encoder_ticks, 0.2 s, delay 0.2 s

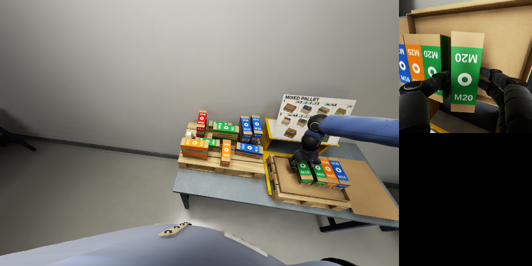R joints 89 55 -123 102 -71 -22 45, 661 -538 185, 2 -34 -94, -4 94 -34, 58, tips 0 -42 176, 15 39 178, -15 39 178. Torso joints 902. Base. Camera 133 6 993, 63 13 -76, 20 -98 -1
3063,2678,651,3206,1237,1800,2564,58,0,-42,176,15,39,178,-15,39,178,902,0,0,2048

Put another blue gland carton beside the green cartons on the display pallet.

3089,2665,672,3235,1209,1836,2600,116,0,-73,176,15,71,178,-15,71,178,906,0,0,2048
